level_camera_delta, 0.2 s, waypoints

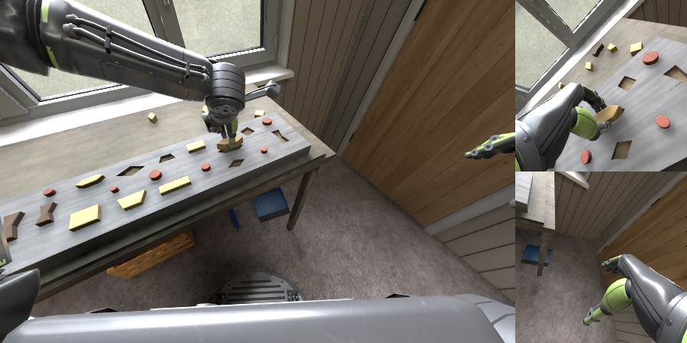R 457 264 201, 0 100 1, 12 -1 99, 96, tips 15 -12 123, 21 106 124, 4 106 125, -13 107 122, -28 104 102. L -84 336 390, -1 100 0, 40 0 -92, 21, tips 15 -28 124, 23 -64 126, 6 -64 125, -10 -43 56, -22 -42 51. Base. Head -2 51. Camera 425, 0 78 63, 100 0 0

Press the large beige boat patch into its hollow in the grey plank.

R500500500 L499506501502501500485t504467486i498519493m499517492r500500501l500500500 B500500500
